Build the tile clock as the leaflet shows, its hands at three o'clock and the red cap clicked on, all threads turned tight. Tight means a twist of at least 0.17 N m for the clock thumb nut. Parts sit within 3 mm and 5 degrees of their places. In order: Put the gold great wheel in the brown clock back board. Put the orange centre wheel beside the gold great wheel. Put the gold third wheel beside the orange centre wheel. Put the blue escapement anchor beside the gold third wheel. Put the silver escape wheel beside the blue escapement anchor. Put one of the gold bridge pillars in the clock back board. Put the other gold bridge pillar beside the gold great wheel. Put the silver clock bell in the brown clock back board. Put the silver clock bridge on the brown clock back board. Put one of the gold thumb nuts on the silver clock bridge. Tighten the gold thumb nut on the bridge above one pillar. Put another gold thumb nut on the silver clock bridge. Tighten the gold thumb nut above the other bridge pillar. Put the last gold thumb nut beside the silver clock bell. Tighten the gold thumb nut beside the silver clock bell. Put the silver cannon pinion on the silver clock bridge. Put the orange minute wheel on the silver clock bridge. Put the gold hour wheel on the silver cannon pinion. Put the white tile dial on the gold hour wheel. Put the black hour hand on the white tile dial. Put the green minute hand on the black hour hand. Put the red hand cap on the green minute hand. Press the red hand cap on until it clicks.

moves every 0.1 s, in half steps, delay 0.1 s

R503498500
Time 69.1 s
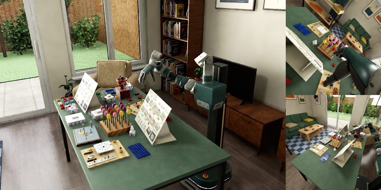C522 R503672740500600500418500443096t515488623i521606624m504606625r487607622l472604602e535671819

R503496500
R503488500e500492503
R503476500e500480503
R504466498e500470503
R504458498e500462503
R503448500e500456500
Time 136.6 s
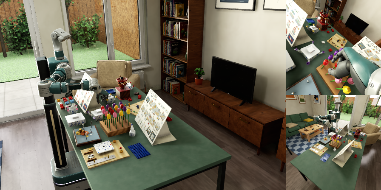C522 R412694700481597517561498579012t515528625i515566626m506544574r490540566l478539560e331646649

R585500581500530497500e587490502
R585502581500530497500e588492507
R583502580501530498500e593496513
R584502578500530500500
R583500580498530499500
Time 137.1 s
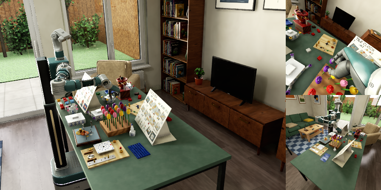C522 R435694720486597522580498561012t515528625i515566626m506544574r490540566l478539560e354644650

R583500580498530499500
R583500580500530497500
R583500580500530497500
R583502577500530497500
R583502577498532499500e595504563
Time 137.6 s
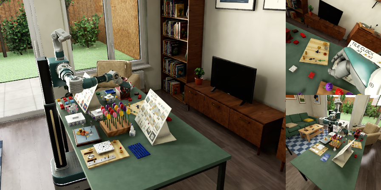C522 R457694740492597525593498538012t515528625i515566626m506544574r490540566l478539560e380646660

R583500577498532499500
R584498578498530499500
R583502577498530499500
R582506579498530499500
R580512578500530497500e570504602
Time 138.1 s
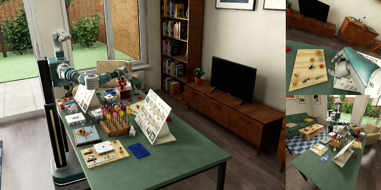C522 R480694761498597526599498512012t515528625i515566626m506544574r490540566l478539560e404647680

R580522575500530497500
R577536571498528499500
R574554566498526499500
R565572557498524499500
R552586548498520499500e521538603
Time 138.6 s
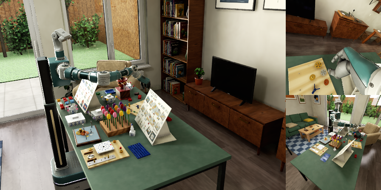C522 R501701780505597526599499487012t515528625i515566626m506544574r490540566l478539560e419651707

R538598536500516497500e512546591
R527604524500512497500e502552577
R515602510498508499500e495552563
R507586505
R502560501
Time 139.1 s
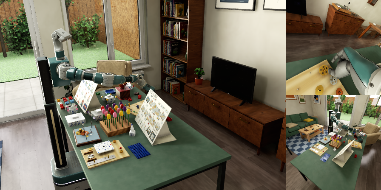C522 R511726789508597525597499474012t515528625i515566626m506544574r490540566l478539560e421662729

R498538499
R498516499
hold
hold
hold
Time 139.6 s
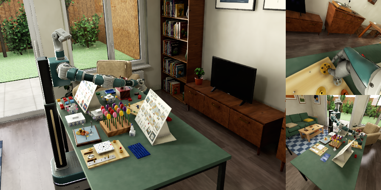C522 R512736789508597524596498474012t515528625i515566626m506544574r490540566l478539560e420667733

hold
hold
R493496500
hold
hold
R496498499
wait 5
R497506505
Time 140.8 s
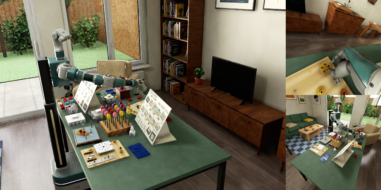C522 R511735789509597524596498474012t515528625i515566626m506544574r490540566l478539560e420667732

R497516508
R496528512
R499534516
R498530513
R497520508
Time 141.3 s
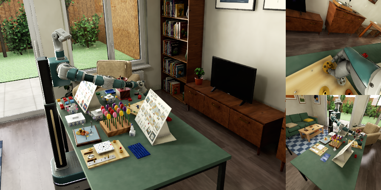C522 R512742792508597524596498474012t515528625i515566626m506544574r490540566l478539560e419670737

hold
hold
R497498500
hold
hold
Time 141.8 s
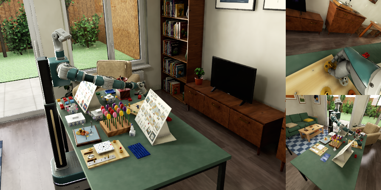C522 R512744792509597524596498474012t515528625i515566626m506544574r490540566l478539560e419672740

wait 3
Rt500506500i500493500
hold
Rt500506500i501492500
Rt500505500i501493500
Rt500505500i501493500
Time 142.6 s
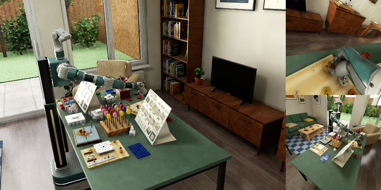C522 R512744792508597524596498474003t515533625i516559626m506544574r490540566l478539560e419672740

Rt500503499i501495498
Rt500506498i501493497m500500497r500500497l501501498
hold
Rt501510498i501491498m500500497r500500497l501500497
Rt501509498m500500497r500500497l500500498
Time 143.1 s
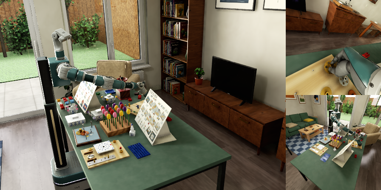C522 R512744792508597524596498474001t515534625i516557626m506544572r490540564l479540558e419672740

hold
Rm500500497r500501498l500500498
hold
R496492499
R494480501m500500499r500501498l500501499
